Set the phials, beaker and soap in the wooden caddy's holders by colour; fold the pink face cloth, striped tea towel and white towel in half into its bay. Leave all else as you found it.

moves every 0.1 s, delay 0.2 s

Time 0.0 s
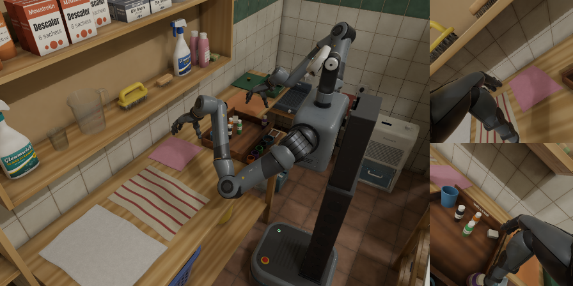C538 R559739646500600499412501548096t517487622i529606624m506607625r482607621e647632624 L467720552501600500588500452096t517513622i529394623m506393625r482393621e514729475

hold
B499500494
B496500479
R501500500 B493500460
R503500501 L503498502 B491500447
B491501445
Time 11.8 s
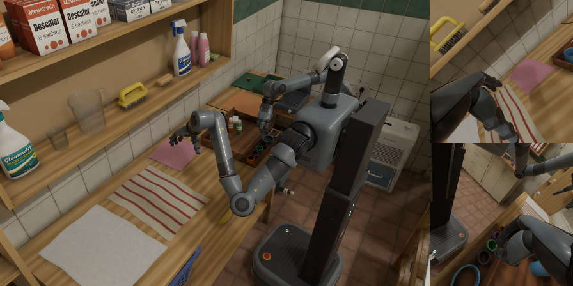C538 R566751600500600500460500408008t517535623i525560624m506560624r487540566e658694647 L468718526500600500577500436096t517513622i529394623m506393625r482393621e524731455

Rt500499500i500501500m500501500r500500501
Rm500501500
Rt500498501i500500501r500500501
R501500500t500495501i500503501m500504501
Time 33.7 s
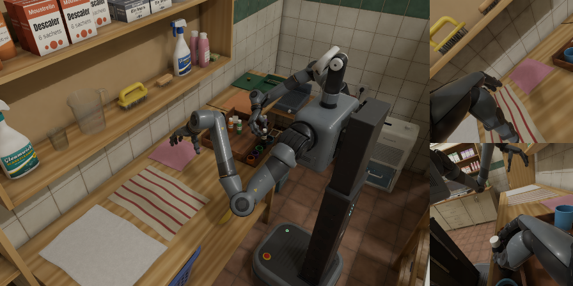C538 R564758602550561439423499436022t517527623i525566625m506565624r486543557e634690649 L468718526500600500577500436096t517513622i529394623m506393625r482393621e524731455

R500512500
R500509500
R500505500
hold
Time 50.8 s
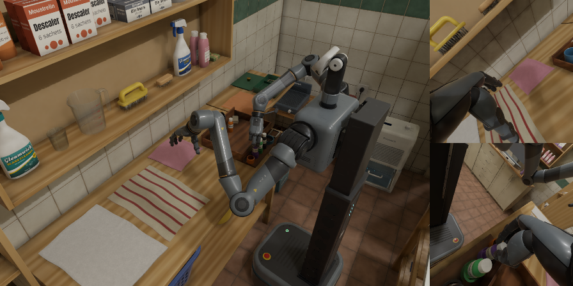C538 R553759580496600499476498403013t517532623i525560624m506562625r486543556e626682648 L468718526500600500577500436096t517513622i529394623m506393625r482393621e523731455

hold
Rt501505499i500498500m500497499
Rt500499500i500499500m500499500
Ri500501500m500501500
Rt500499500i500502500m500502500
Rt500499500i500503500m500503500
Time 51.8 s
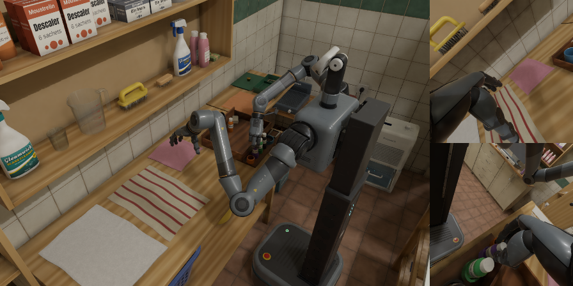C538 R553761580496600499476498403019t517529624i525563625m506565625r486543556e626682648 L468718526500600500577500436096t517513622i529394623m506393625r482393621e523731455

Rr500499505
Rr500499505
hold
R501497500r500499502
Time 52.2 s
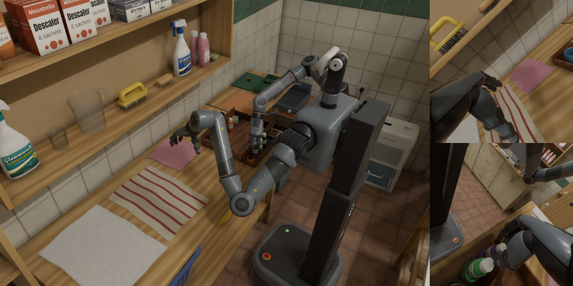C538 R553761580496600499476498403031t517523624i526570625m506570625r487542563e626682648 L468718526500600500577500436096t517513622i529394623m506393625r482393621e523731455

R500490500
R497481505500502500500t500497500i500504500m500504500
R493471512500504500500
R487472524500508499500
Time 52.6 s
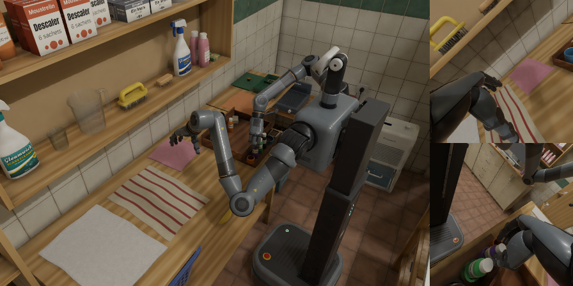C538 R553759580496600499476498403031t517523624i526570625m506570625r487540566e626681648 L468718526500600500577500436096t517513622i529394623m506393625r482393621e523731455

R481483536500513499500
R476494544500516499500
R474499547500516499500e501498500
R474500547500516499500e499498500
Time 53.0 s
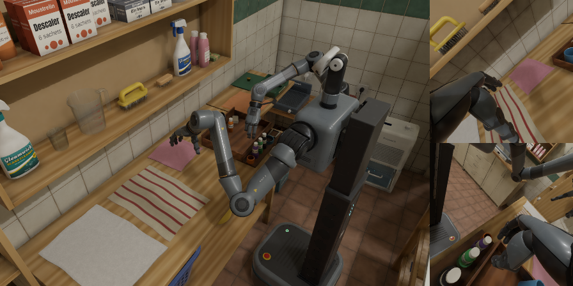C538 R547748590497600500464499407038t516520624i526574625m506574625r487540566e630677649 L468718525500600500577500436096t517513622i529394623m506393625r482393621e523731455

R474500546500517500500
R475500545500517500500
R475499546500517499500
R476500544500516499500
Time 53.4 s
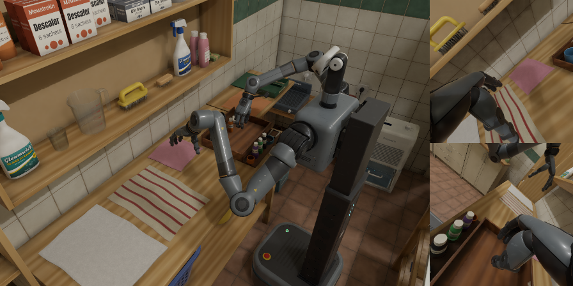C538 R536748611499600499442499419038t516520624i526574625m506574625r487540566e630677649 L468718526500600500577500436096t517513622i529394623m506393625r482393621e524731455

R477502541501514500500
R482505532501511500500
R489506520501508500500
R495506509
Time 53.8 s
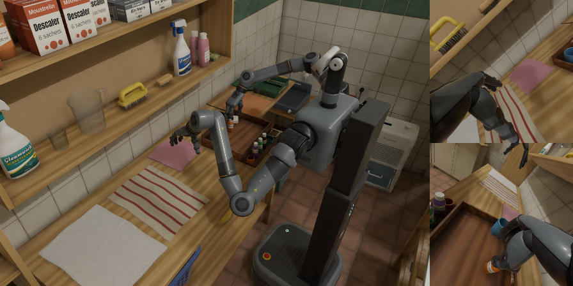C538 R525748631500600499424500435038t516520624i526574625m506574625r487540566e625678648 L468718526500600500577500436096t517513622i529394623m506393625r482393621e524731455

hold
hold
hold
R499505501
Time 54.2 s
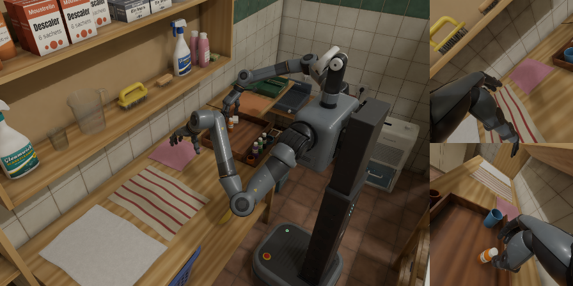C538 R522751637500600500420500441038t516520624i526574625m506574625r487540566e623680648 L468718526500600500577500436096t517513622i529394623m506393625r482393621e524731455

R498512502
R499517501
R499519500t500504500i500497500m500496500
R500518500t500509500i499492500m500491500
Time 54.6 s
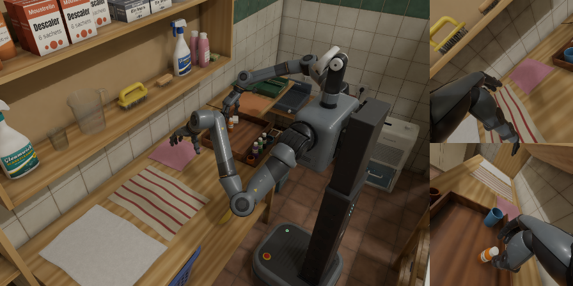C538 R522753637500600500420500441038t516520624i526574625m506574625r487540566e622681648 L468718525500600500577500436096t517513622i529394623m506393625r482393621e524731455

R500514500t500513500i499488500m500487500
R501507500t500508500i499491500m500492500
Rt501504499i500498499m500498499
Rt501507498i500497499m500497498r500500498
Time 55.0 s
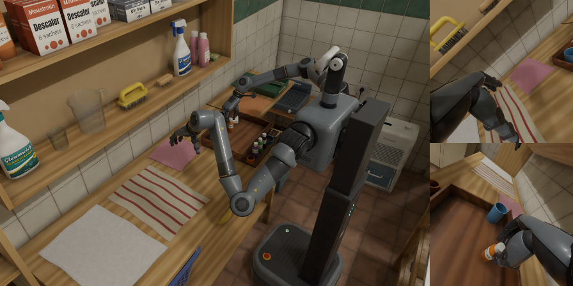C538 R521761637500600500420500440022t516528624i525567625m506566625r487540566e621686647 L468718526500600500577500436096t517513622i529394623m506393625r482393621e524731455

Rt501510497i500496499m500495498r500500497
Ri500495499r500500497
Ri500495499r500500497
R500500500m500495498r500500497
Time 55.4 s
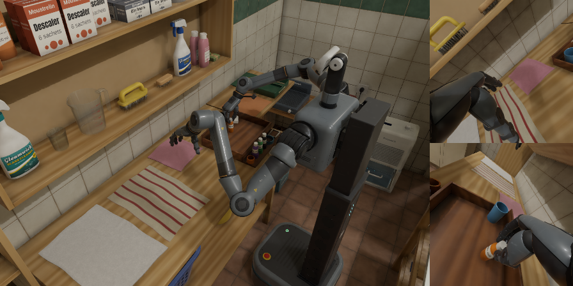C538 R522761637500600500420500441015t517532623i525564625m506563624r487540565e621686647 L468718526500600500577500436096t517513622i529394623m506393625r482393621e524731455

Rr500500497
Rr500500497
hold
R500499500i500495498r500501498
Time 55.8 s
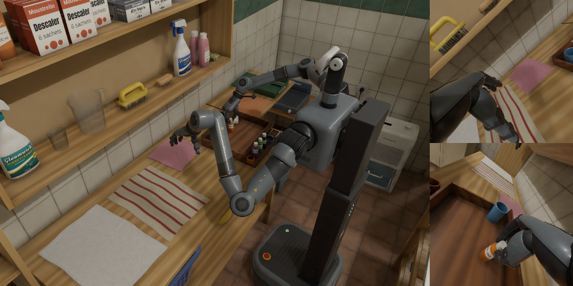C538 R521761637500600500420500441014t517532623i525563625m506562624r487540561e621686647 L468718526500600500577500436096t517513622i529394623m506393625r482393621e524731455

R500494500
R500487500
R500475500r500501499
R500464499
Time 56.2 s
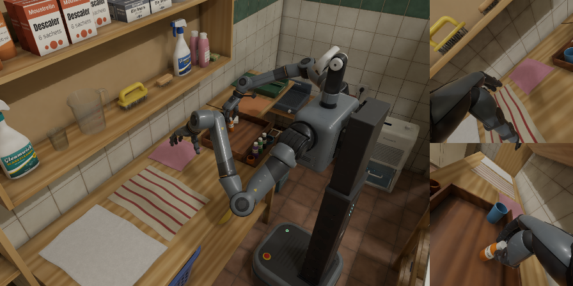C538 R521759637500600500420500441014t517532623i525563624m506562624r487541558e621685647 L468718526500600500577500436096t517513622i529394623m506393625r482393621e524731455

R501455498
R503453494499498500500r500501499
R507461481499493500500
R511473468500488500500
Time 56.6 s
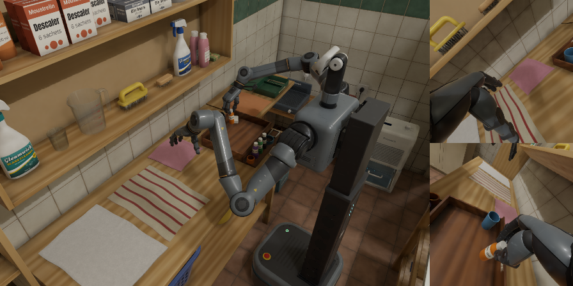C538 R522743637500600500420500440014t517532623i525563624m506562624r487542557e624678648 L468718526500600500577500436096t517513622i529394623m506393625r482393621e524731455

R514486461500485500500
R516496457500484499500
R516500456500483499500e499495499
R516500455500483500500
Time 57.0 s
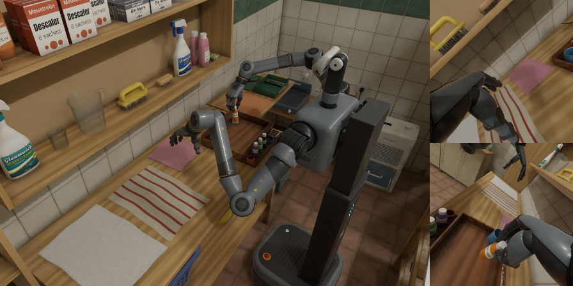C538 R527733622500600500432500426014t517532623i525563624m506562624r486543556e627672647 L468718526500600500577500436096t517513622i529394623m506393625r482393621e524731455

R517500455499483500500
R517500456499483500500
R516500456500483499500
R516500455500484499500
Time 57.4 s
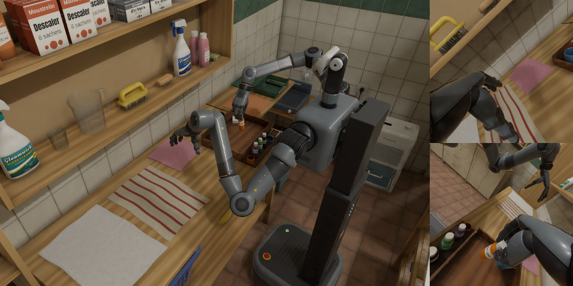C538 R534733602500600500454500411014t517532623i525563624m506562624r486543556e626670647 L468718526500600500577500436096t517513622i529394623m506393625r482393621e524731455

R516500455500484500500
R516503456500483500500
R514514461499485500500
R512526468499488500500
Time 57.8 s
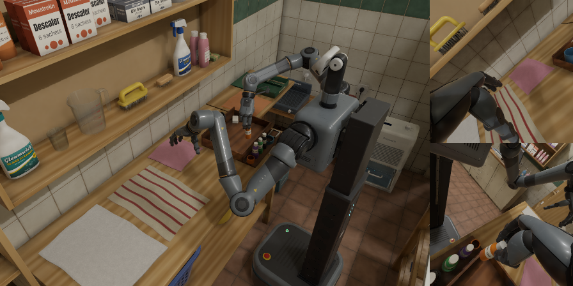C538 R541733582500600501478501403014t517532623i525563624m506562624r486543556e620670646 L468718526500600500577500436096t517513622i529394623m506393625r482393621e524731455

R508534481500492500500
R503536492
R501528498
R500517500
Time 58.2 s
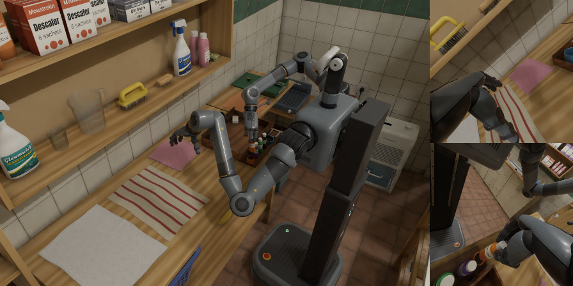C538 R545745571500600500494500400014t517532623i525563624m506562624r486543556e613675644 L468718525500600500577500436096t517513622i529394623m506393625r482393621e524731455

hold
R501502500
hold
hold
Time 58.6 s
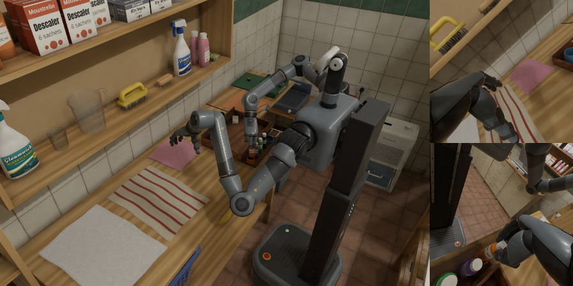C538 R546752570500600500493500400014t517532623i525563624m506562624r486543556e611680644 L468718526500600500577500436096t517513622i529394623m506393625r482393621e524731455

R500500501499500501500
R500501501498500502500
R500502501498500503500
R500504502498500504500
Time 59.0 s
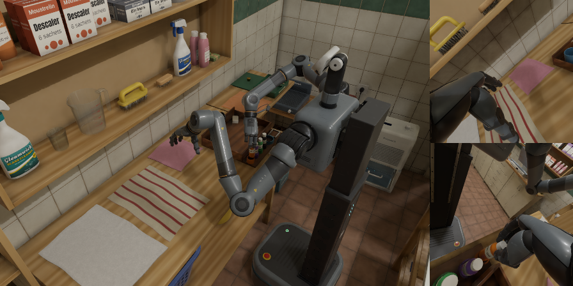C538 R546752571499600499493499400014t517532623i525563624m506562624r486543556e612680644 L468718526500600500577500436096t517513622i529394623m506393625r482393621e524731455

R501508501498500503500
R501511500499500502500
R500513500
R500513500
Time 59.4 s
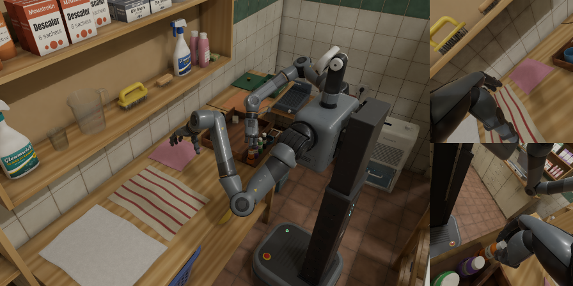C538 R546755571494600496493496400014t517532623i525563624m506562624r486543556e614683645 L468718526500600500577500436096t517513622i529394623m506393625r482393621e524731455

R500512500t500508498i500496499m500495498
R500510500
R500505500
hold
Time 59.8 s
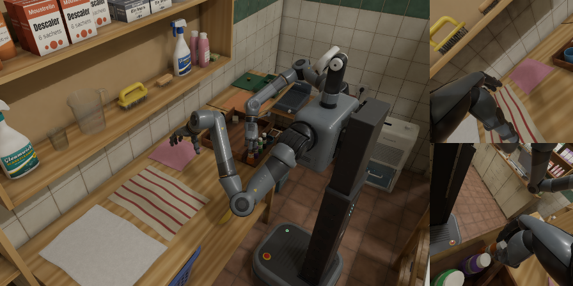C538 R545760571494600496493496400014t517532623i525563624m506562624r486543556e614686645 L468718526500600500577500436096t517513622i529394623m506393625r482393621e524731455

hold
Rt500504499i500498500m500497499
Rt500501500i500500501m500499500
Rt500499500i500501500m500501500
Rt500498500i500502500m500502500
Rt500498500i500502499m500503500
Rt500497500i500503500m500503500
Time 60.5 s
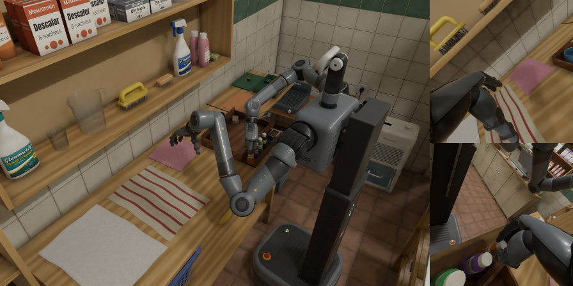C538 R545761571494600496494496400016t516531623i525564625m506563624r486543556e614687645 L468718526500600500577500436096t517513622i529394623m506393625r482393621e524731455

Rt500494500i501505500m500507500r500499504
Rt501494500r500499505
Rr500499505
Rr500499505
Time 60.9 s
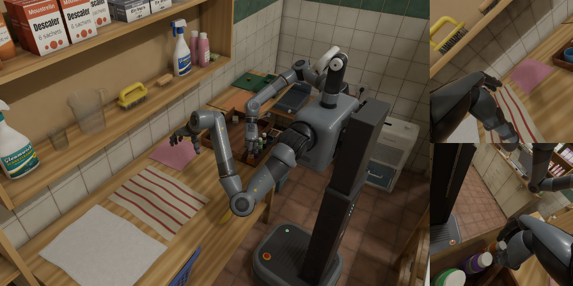C538 R545761571494600496494496400026t516526623i526569624m506568624r487542559e614687645 L468718526500600500577500436096t517513622i529394623m506393625r482393621e524731455

R500497500t500499500i500501500r500499505
R500491500r500499504
R500484506t500494500i501506500m500505500
R498479517501500501500t500489500i501511500m500511500
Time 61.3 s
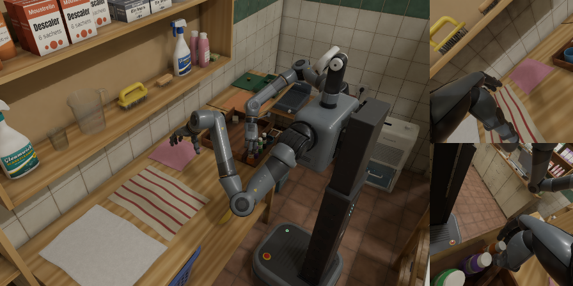C538 R545760571494600496494496400031t517523623i526571625m506571624r487541565e614687645 L468718526500600500577500436096t517513622i529394623m506393625r482393621e524731455

R495483531502500502500t500485500i501514500m500514500
R493493543502500503500
R493500550502501504500
R493502552502501504500
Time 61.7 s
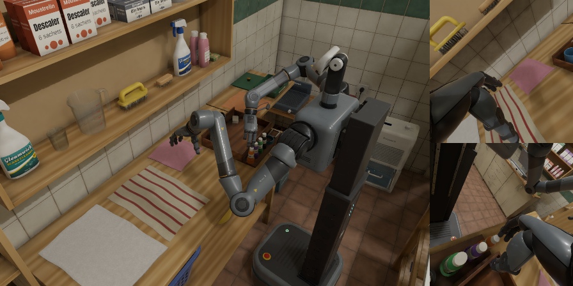C538 R544753581491600498494498400055t517511623i527583625m506583624r487540566e618682646 L468718525500600500577500436096t517513622i529394623m506393625r482393621e524731455

R492501551503500504500e513498503
R492501550503500504500e508497501
R492501550503501503500e508500502
R492501550503501503500e506503502
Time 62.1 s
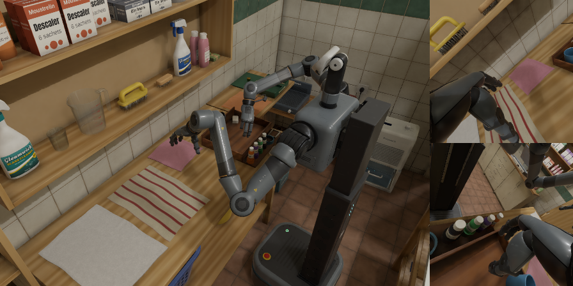C538 R541753601485599501493500400062t517507623i527586625m506586624r487540566e626683648 L468718526500600500577500436096t517513622i529394623m506393625r482393621e524731455

R492501551503501504500e504503501
R492501551503501504500
R492504549503500503500
R492507547503500503500
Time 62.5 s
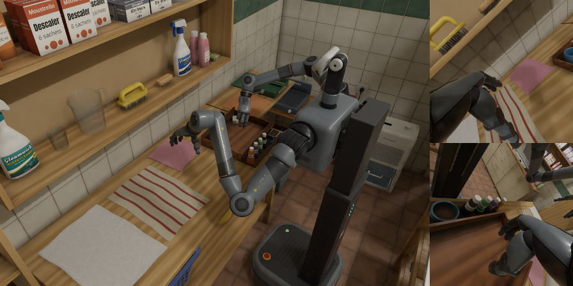C538 R537754627479598505492504400062t517507623i527586625m506586624r487540566e628683649 L468718526500600500577500436096t517513622i529394623m506393625r482393621e523731456

R492510543
R493513538501501502500
R493516534
R494518532501500500500
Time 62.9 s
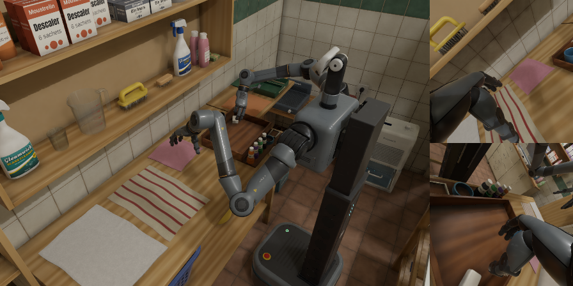C538 R533757647475597508491506401062t517507623i527586625m506586624r487540566e625687648 L468718526500600500577500436096t517513622i529394623m506393625r482393621e523731456

R494516526
R496512518
R498507510
R500502504
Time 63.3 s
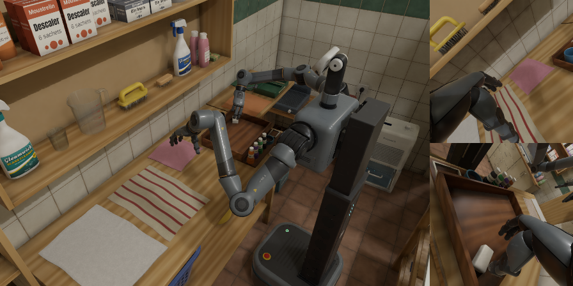C538 R530765660475596508491506401062t517507623i527586625m506586624r487540566e617694645 L468718526500600500577500436096t517513622i529394623m506393625r482393621e523731456

hold
hold
hold
R499505501
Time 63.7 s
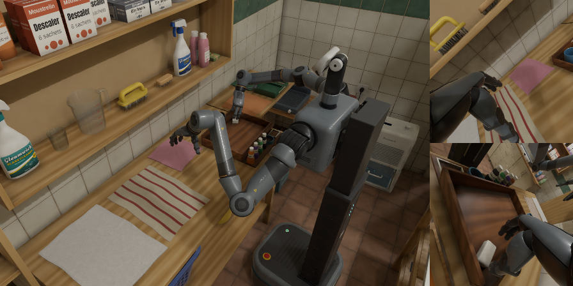C538 R530766661475596508491506401062t517507623i527586625m506586624r487540566e614696644 L468718526500600500577500436096t517513622i529394623m506393625r482393621e523731456

R498510503
R498514504500499500500
R498515503
R499514502
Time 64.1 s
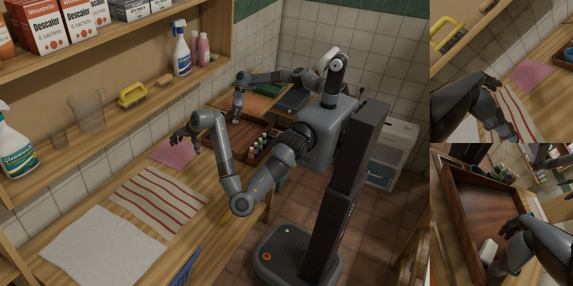C538 R530769662475596508491506401062t517507623i527586625m506586624r487540566e613697644 L468718526500600500577500436096t517513622i529394623m506393625r482393621e523731456

R500511501
R500510501
R501511502
hold
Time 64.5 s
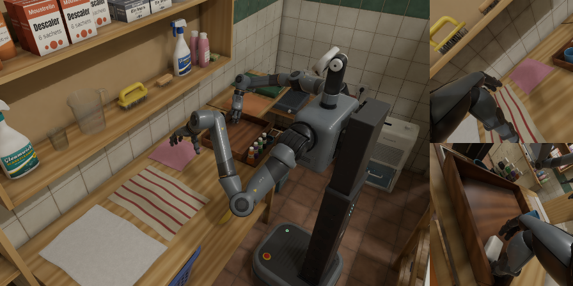C538 R529773663475596508492506401061t516508623i527586625m506586624r487540566e610701641 L468718525500600500577500436096t517513622i529394623m506393625r482393621e523731456

Rt502498500
R502501502t502504500i500497500m500497500
Rt502505500i499495500m500495500
Ri499495500m500495500
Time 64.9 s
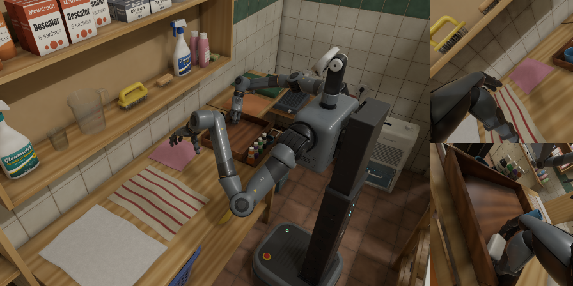C538 R528776663475596509493507401059t515510623i527586625m506586624r487540566e608702640 L468718525500600500577500436096t517513622i529394623m506393625r482393621e523731455

Rt501500500i500499500m500500501
Rt501504500i500499500m500499500
Rt501508500i500497500m500497499r500500497
Rt502510499i500495500m500495499
Rm500495499r500500497
Rt502510499i500493500m500493499r500500497
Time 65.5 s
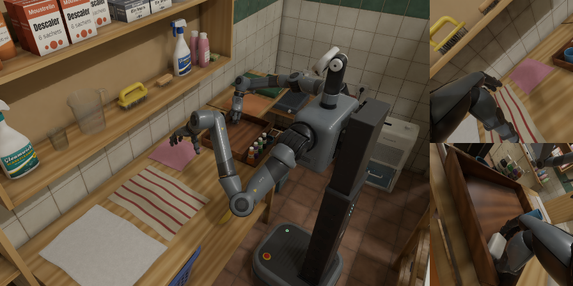C538 R529776663475596508492507401052t516514623i527583625m506583625r487540566e609702640 L468718525500600500577500436096t517513622i529394623m506393625r482393621e523731456

Rr500500497
Rr500500497
R501499500
R501494499m500494499r500501497
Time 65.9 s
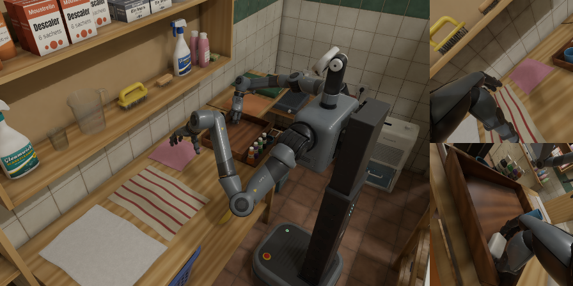C538 R529776663475596508492507401051t516515623i527582625m506582625r487540561e609702640 L468718526500600500577500436096t517513622i529394623m506393625r482393621e523731456

R502486497
R503473492
R507463488500501500500r500501499
R517463483500504500500
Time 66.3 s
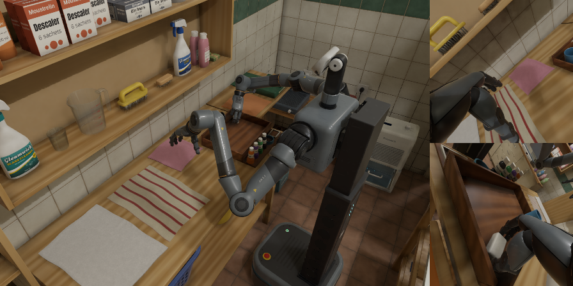C538 R530773663475596508492507401051t516515623i527582625m506582625r487541558e611700642 L468718526500600500577500436096t517513622i529394623m506393625r482393621e523731456

R529469478500508500500
R539481477499511500500e558474510
R545492476499513501500
R548498476499514500500
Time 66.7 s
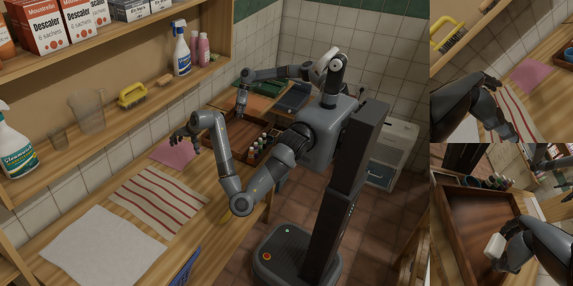C538 R537759655476596511485508401051t516515623i527582625m506582625r487542557e628689648 L468719526501600500577500436096t517513622i529394623m506393625r482393621e523731456

R548499476499514500500
R547500476499514500500
R547500476499513500500
R547502477499513500500
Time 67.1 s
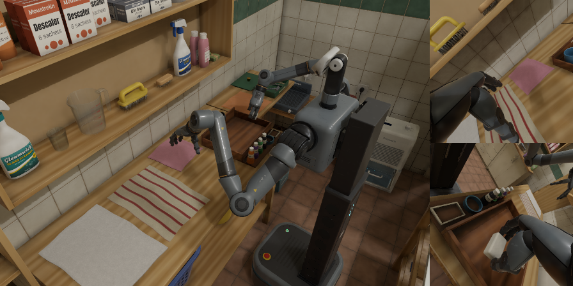C538 R557756645478596516465508407051t516515623i527582625m506582625r487542557e654679648 L468718526500600500577500436096t517513622i529394623m506393625r482393621e523731456

R545506478499513500500t500510499r500501499
R536518482499511499500
R525528488499507499500
R513526494499503500500
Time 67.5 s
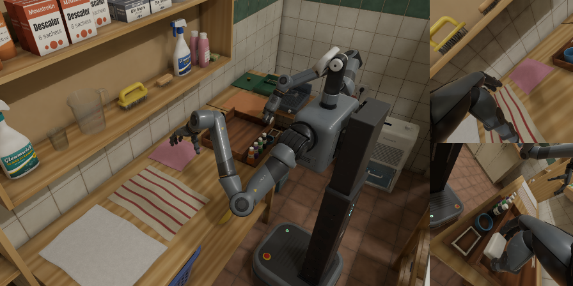C538 R578757635481596520446507416051t516515623i527582625m506582625r486542557e675671639 L468718526500600500577500436096t517513622i529394623m506393625r482393621e523731456

R504518499
R500509500
hold
hold
